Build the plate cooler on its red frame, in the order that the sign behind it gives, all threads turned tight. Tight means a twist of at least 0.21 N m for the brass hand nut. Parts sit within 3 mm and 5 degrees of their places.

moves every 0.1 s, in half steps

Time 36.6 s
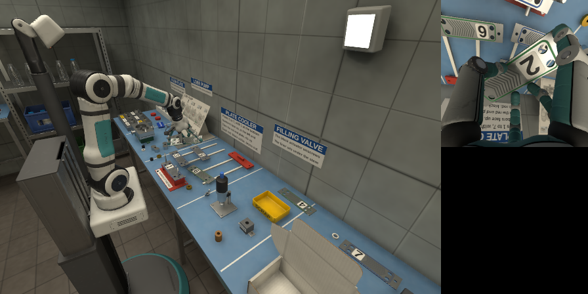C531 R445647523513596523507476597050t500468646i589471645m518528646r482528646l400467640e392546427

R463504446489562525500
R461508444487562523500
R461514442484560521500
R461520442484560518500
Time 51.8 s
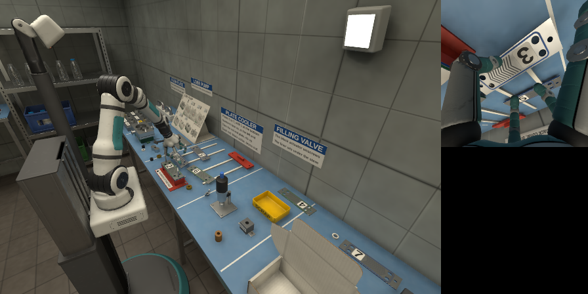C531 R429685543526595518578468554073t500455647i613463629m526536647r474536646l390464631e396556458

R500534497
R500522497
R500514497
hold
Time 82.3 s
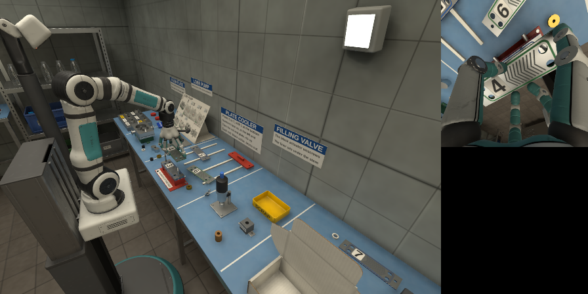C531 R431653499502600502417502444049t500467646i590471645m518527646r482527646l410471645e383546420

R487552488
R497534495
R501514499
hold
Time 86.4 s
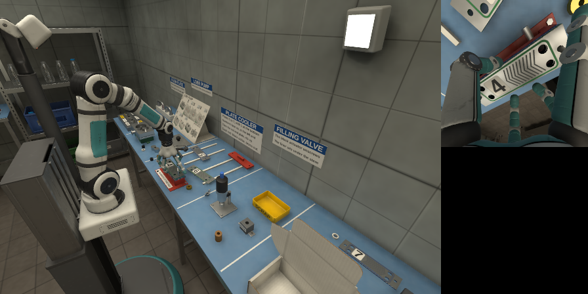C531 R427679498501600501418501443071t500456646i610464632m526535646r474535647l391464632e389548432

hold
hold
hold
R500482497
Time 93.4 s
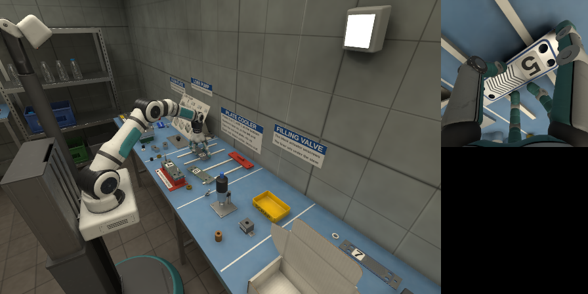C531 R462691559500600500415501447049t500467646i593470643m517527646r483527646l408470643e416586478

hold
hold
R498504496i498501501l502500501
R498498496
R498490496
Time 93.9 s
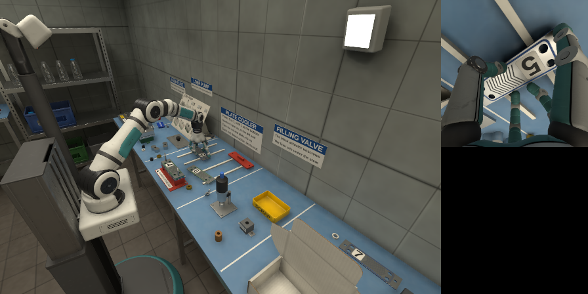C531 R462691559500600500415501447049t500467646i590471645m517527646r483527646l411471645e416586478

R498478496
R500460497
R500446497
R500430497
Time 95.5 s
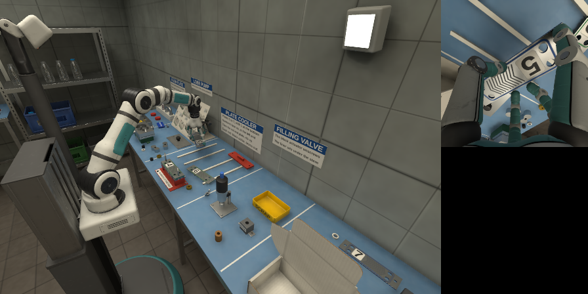C531 R460661556503600506402504480048t500466646i590471645m517527645r483526646l411471645e410572468

R479442457515564498500
R476454455515566498500
R475462453516566500500
R473470452516566503500
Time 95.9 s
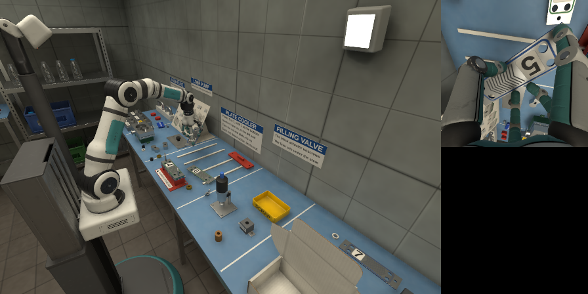C531 R455652547509598515404504529048t500466646i590471645m517527645r483526646l411471645e402559455

R474474448516566506500
R474480448515566508500
R473482449513568509500
R473486449512568511500
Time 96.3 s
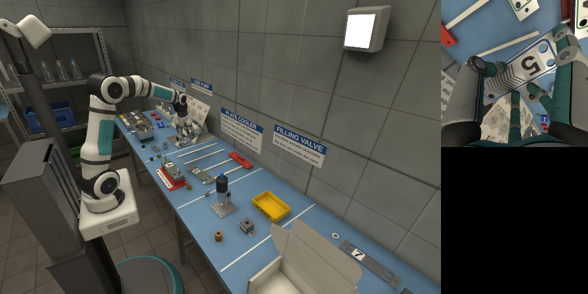C531 R450648537512597521430494572048t500466646i590471645m517527645r483526646l411471645e395552442

R473488449511566512500
R473492449508566515500
R473494449504568517500
R473496449500568518500
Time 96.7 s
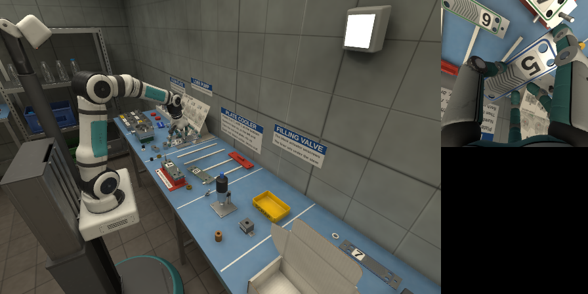C531 R444647526512597519475484595048t500466646i590471645m517526645r483526646l411471645e390548432

R473498449500566518500
R473502446495566517500
R473504446493566517500
R471508448491566516500
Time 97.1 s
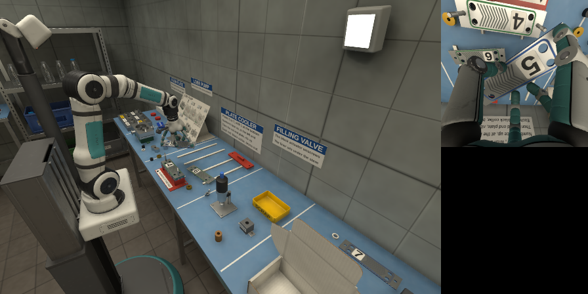C531 R438648515507599511525487596048t500466646i590471645m517526645r483526646l411471645e386547427

R471512445490566515500
R470520444488566513500
R471530445488566511500
R476540452489558509500
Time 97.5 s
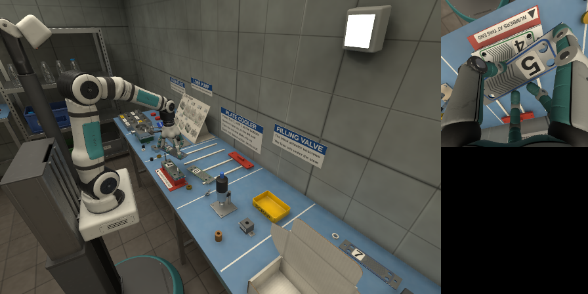C531 R432654504501600501568498573048t500466646i590471645m517526645r483526646l411471645e385546424

R481546464492548506500
R490540478495532503500
R495526490497518500500
R498512496500508500500
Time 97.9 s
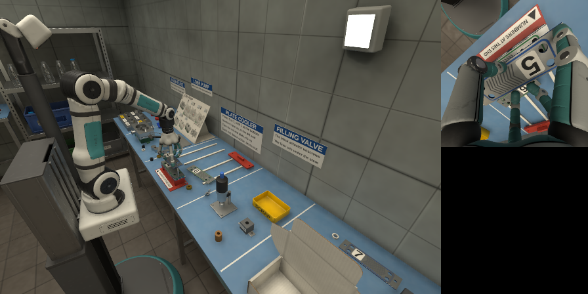C531 R429661500499600498582502557048t500466646i590471645m517526645r483526646l411471645e386547425

hold
hold
hold
R501500501
R504504504
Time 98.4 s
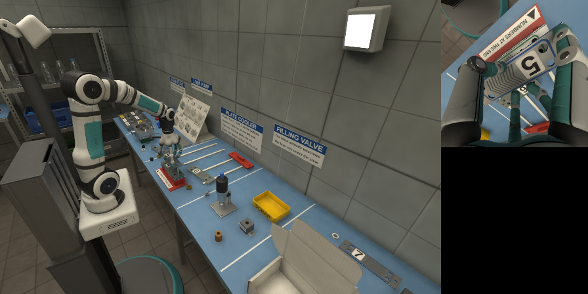C531 R430662500499600498582502557048t500466646i590471645m517526645r483526646l411471645e386547426

hold
hold
hold
R498498496
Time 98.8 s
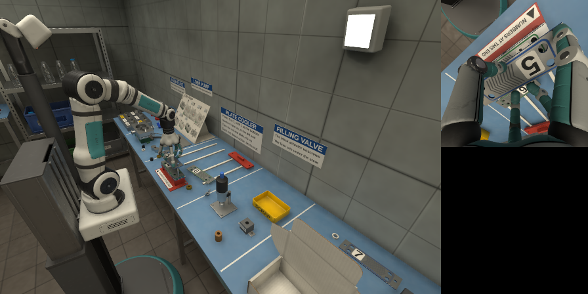C531 R430662500499600498582502557048t500466646i590471645m517526645r483526646l411471645e386547427

R498500496
hold
R500498497499500501500
hold
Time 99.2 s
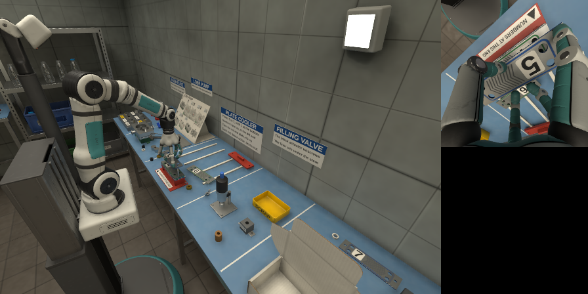C531 R430663500498600497582503557048t500466646i590471645m517526645r483526646l411471645e387547427

hold
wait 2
R499500499501500499500
R499504499
R499506499
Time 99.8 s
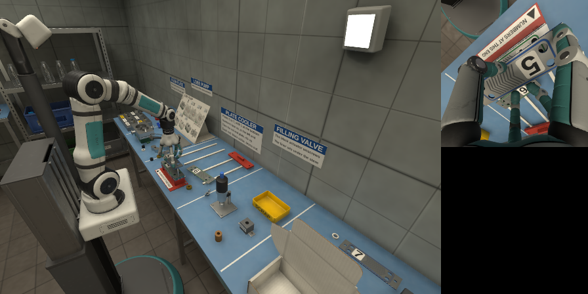C531 R430663500499600498582502557048t500466646i590471645m517526645r483526646l411471645e387547427

R500508497
R500510497
R500514497
R501520499
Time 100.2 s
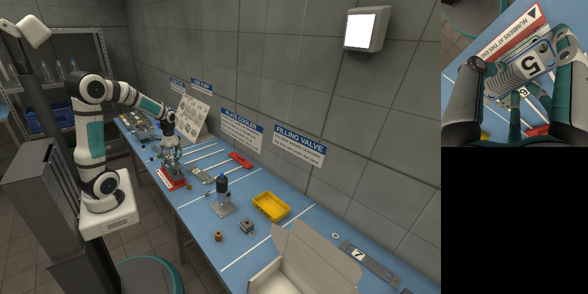C531 R430666500499600498582502557048t500466646i590471645m517526645r483526646l411471645e387547428

R501526499
R500530497
R499530499
R497540497
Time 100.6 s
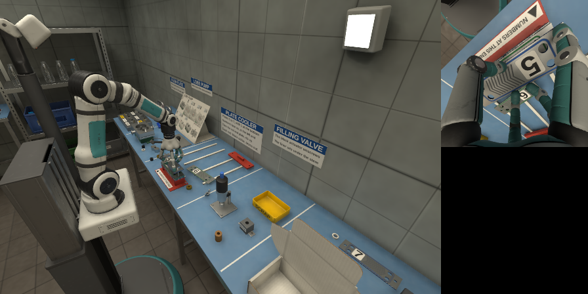C531 R430670501499600498582502557047t500466646i590471645m516526644r484525645l411471645e389548431

R498550496t500508498m500496500r501495499
R500544497t500502499i502500499m502499501r499498500l497499498
R497516497t500498501i504499498m501499501r499498500l494499497
R497504495t500495501i509497495m503503501r497502500l490497495
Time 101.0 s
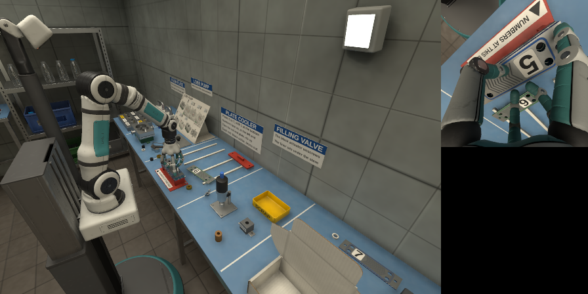C531 R430677501499600498582502557040t500472644i592470644m516523645r484523645l409470644e391549435

Rt500489502i513496492m507508502r493509502l484495490
Rt500485502i515495490m509512502r490513502l483494488
Ri512496491m510512502r490513501
Ri510497492m506508501r494508501l492497493
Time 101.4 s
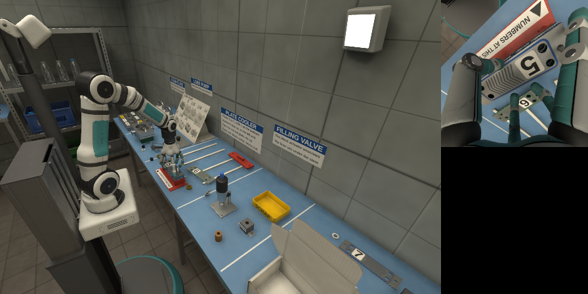C531 R430678501499600498582502557066t500458647i608465634m524533646r476533647l391464632e391549435

Rm502503500
Rt500499500
Ri503499497
hold
hold
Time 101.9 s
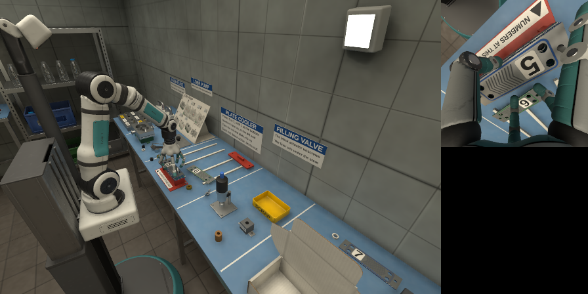C531 R430678501499600498582502557073t500456647i612464630m526536647r473537647l389464631e391549435

R500482497
R500464497
R499450499
R499442499
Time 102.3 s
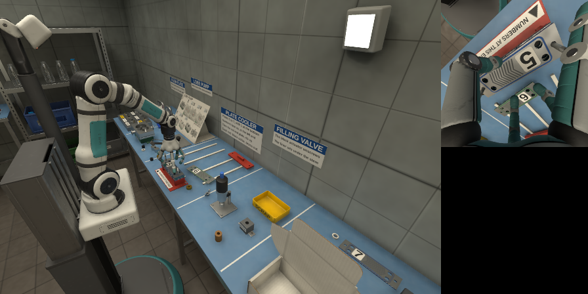C531 R430670501499600498582502557073t500456647i612464631m526536647r473537647l389464631e389548431

R500434497
R505432497
R544442499500496500500
R582458501500492500500
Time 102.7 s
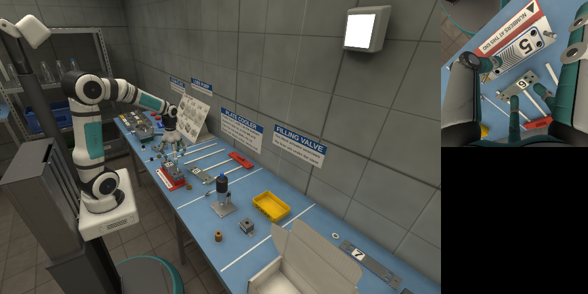C531 R436657501499600498581502558073t500456647i612464631m526536647r473537647l389464631e386547426

R608482502503490500500
R615504500503488500500
R612526500501486499500
R602546500501486499500
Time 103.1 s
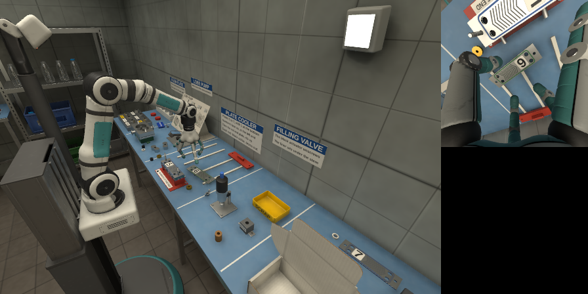C531 R460659501499600499575501566073t500456647i612464631m526536647r473537647l389464631e397550434

R575562500503490497500
R547568499501492496500
R520554499
R506536500501498499500
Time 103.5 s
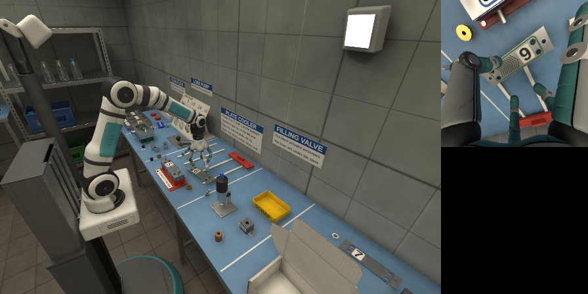C531 R469672502500600500572500569073t500456647i612464631m526536647r473537647l389464631e407555441

R500516497
hold
hold
hold
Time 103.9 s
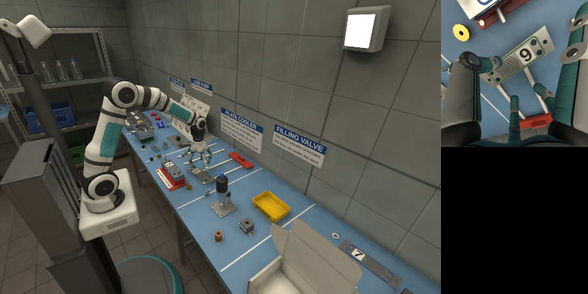C531 R469674501500600500572500570073t500456647i612464631m526536647r473537647l389464631e408555442

R501522499500498500500
R504546501500496500500
R504558501
R501554499
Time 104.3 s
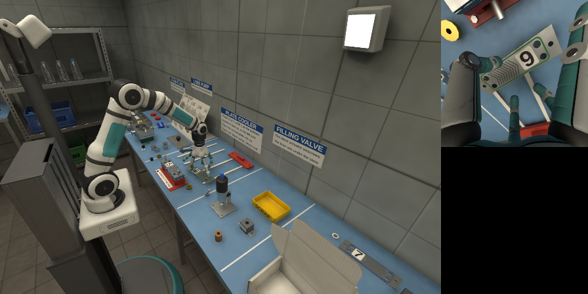C531 R470682502500600500571500571073t500456647i612464631m526536647r473537647l389464631e411558445

R498544496
R498532496
R500522497
R500514497
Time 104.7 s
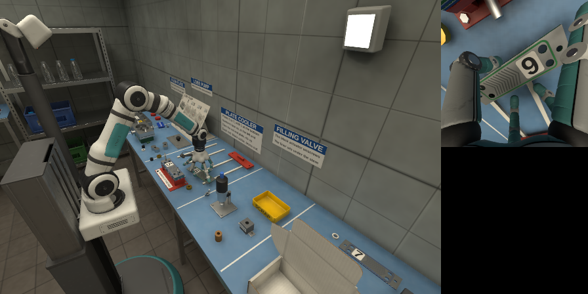C531 R470690502500600500571500571073t500456647i612464631m526536647r473537647l389464631e414561448

hold
hold
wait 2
R498498496t500502500m499499500r502498500
Rt500506500m497496500r504495500
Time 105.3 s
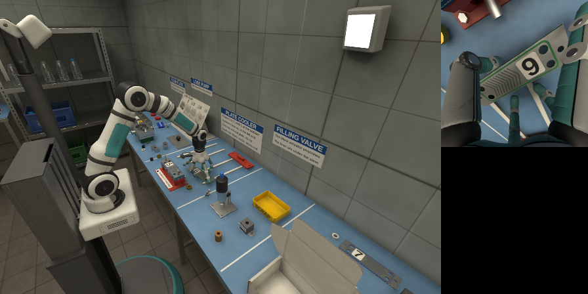C531 R470691502500600500571500571073t500456647i612464631m526536647r474536647l389464631e415561448

Rt500509500m495493500r505492500
Rt500510500m494491500r506491500
Rt500505500m497496500r504495500
Rt500499500m497496500r501499500
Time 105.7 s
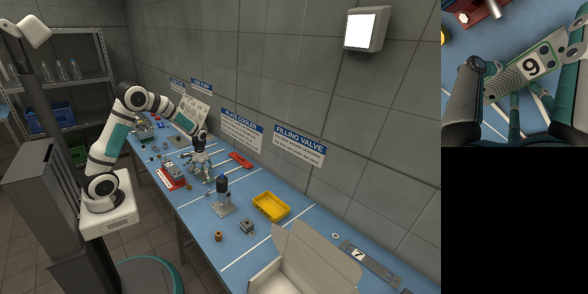C531 R470691502500600500571500571055t500465647i612464631m521529647r479529647l389464631e414561448

Rt500503499i501499499m499498499r502497499
Rt500507498i499500500m497495499r504494498l500501500
Rt500511496i496501503m495493497r506492496l503501503
Rt500510497i494502505m495493497r505492497l506502505
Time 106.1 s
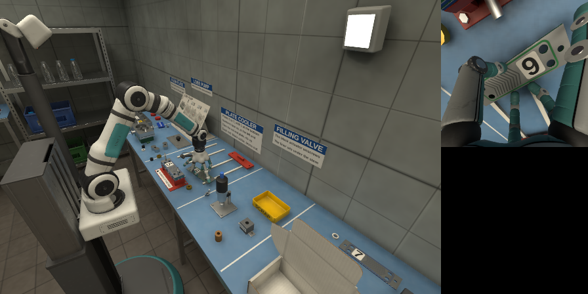C531 R470691502500600500571500571050t500467646i609465632m519528646r482527646l391465633e414561448

Ri494502505l507502505
R499500499500500497500i494502505r504492497l506502505
Ri494502505l506502504
Ri494502504l506502504
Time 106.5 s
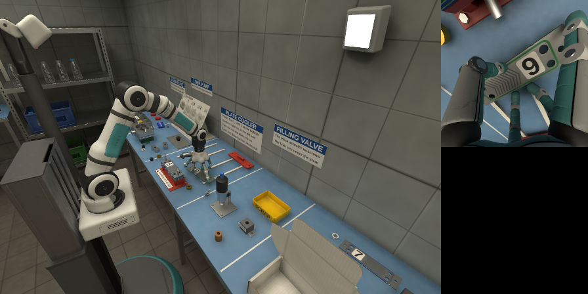C531 R470691502501600500571500571049t500468646i602467638m518528646r482527646l399467639e414561448

Ri494502504
Ri495502503l505502503
Ri494502503l505502503
hold
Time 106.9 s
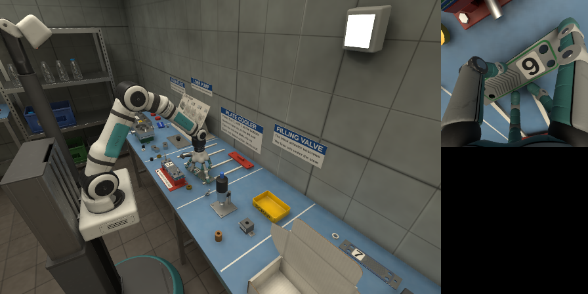C531 R470691502501600500571500571049t500468646i595469642m518528646r482527646l405469643e414561448

Ri495502503l504501502
Ri495502503
R500504497
R500508497l502501501
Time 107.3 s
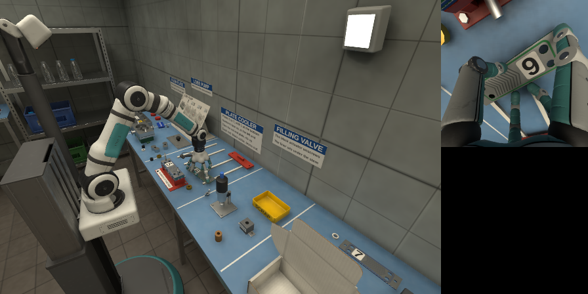C531 R470691502501600500571500571049t500468646i590471645m518528646r483527646l408470644e414561448

hold
hold
R500504497l502500501
R500500497
R500490497
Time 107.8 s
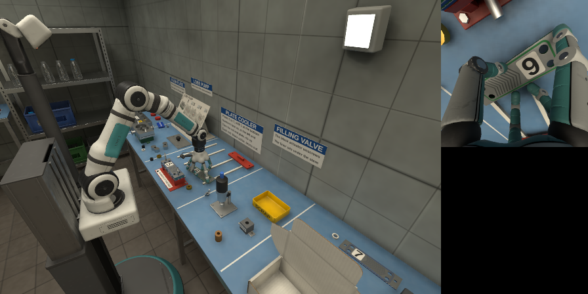C531 R470691502500600499571500571049t500468646i590471645m517528646r483527646l410471645e414561448

R497480497
R497462497
R499446499
R500430497
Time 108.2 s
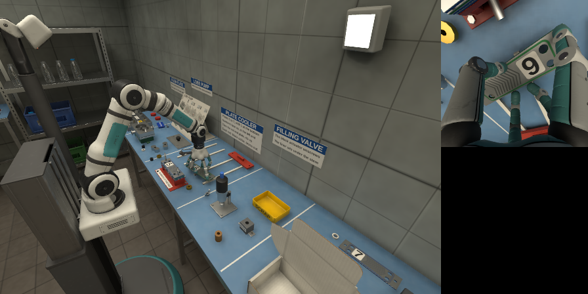C531 R469684502501600500571499571049t500467647i590471645m517527646r483527646l411471645e411558445

R500424497
R500448497
hold
hold
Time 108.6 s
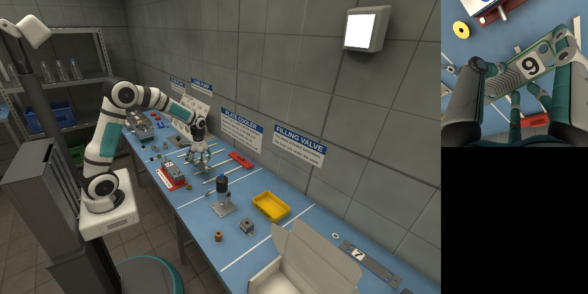C531 R469673502501600500571499571049t500467647i590471645m517527646r483527646l411471645e408555442

hold
hold
hold
R497476497500502500500
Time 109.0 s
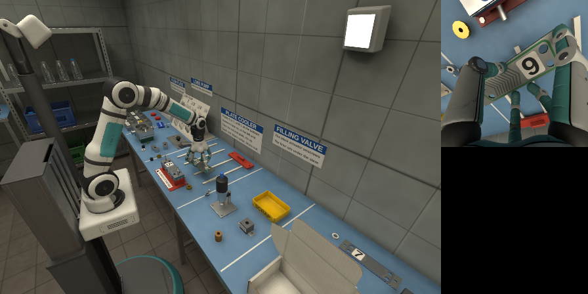C531 R469673502501600500571500571049t500467647i590471645m517527646r483527646l411471645e408555442

R491454498500504500500
R473428497499506501500
R450414496499508501500
R422424495499512501500
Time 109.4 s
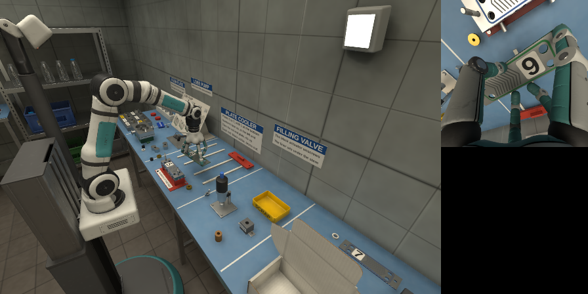C531 R462658502501600499575500567049t500467647i590471645m517527646r483527646l411471645e401551436

R399448493499514501500
R388474494499512501500
R388494494500512503500
R401516495500510503500
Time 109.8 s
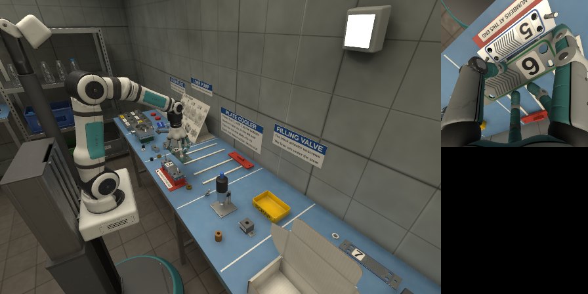C531 R438654501500600499581501559049t500467647i590471645m517527646r483527646l411471645e388547427

R422532495499508501500
R453534496
R479528497500502503500
R494516498
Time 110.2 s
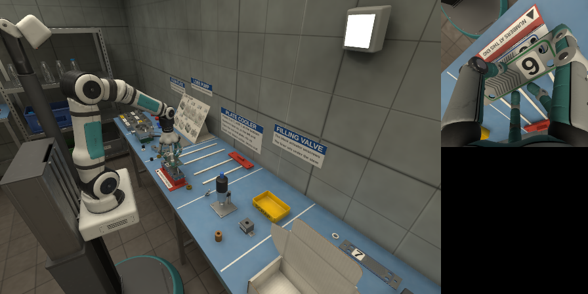C531 R429661500499600498582502557049t500467647i590471645m517527646r483527646l411471645e386547425

hold
hold
hold
R500502497
R500506497500500497500
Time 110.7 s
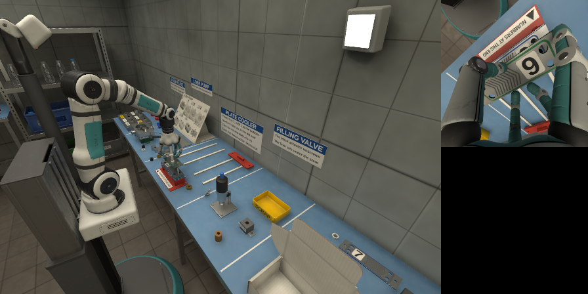C531 R430661500499600498582502557049t500467647i590471645m517527646r483527646l411471645e386547426

hold
R501500499
hold
hold
